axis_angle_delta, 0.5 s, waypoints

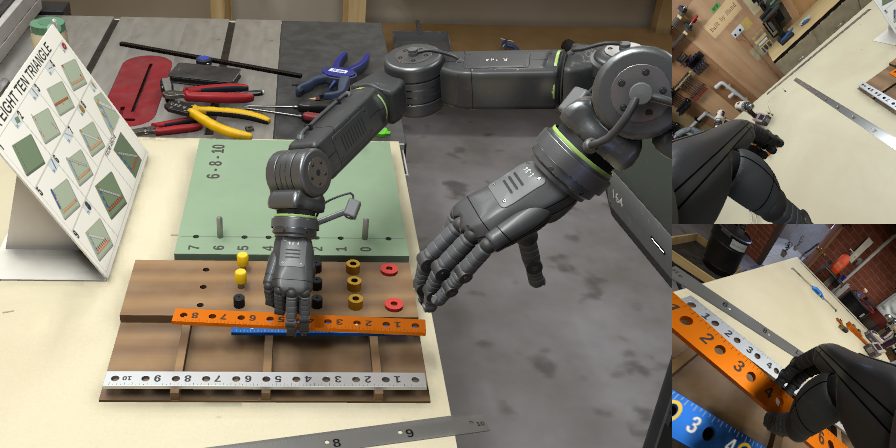R 572 -43 69, 1 2 -100, 23 97 2, 23, tips 13 21 104, 20 57 105, 5 57 105, -8 34 51, -18 33 46. L 471 320 393, 0 0 -100, -100 0 0, 81, tips 13 10 103, 18 -89 104, 3 -90 105, -11 -90 102, -24 -88 86. Base. Camera 710 879 829, -16 -82 -54, -98 17 3

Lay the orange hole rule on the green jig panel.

right position: -4.0 -9.8 3.2; rotation: -0.05 -0.04 -1.00 23.0; gripper: 0.8; thumb: 0.1 1.8 -0.5; index: -0.1 -1.0 -0.3; middle: 0.0 -0.9 -0.3; ring: 0.0 0.1 -0.4; little: 0.0 0.2 -0.4
left position: 0.0 -0.1 0.0; rotation: 0.77 -0.63 0.07 0.1
base: 0.0 0.0 0.0
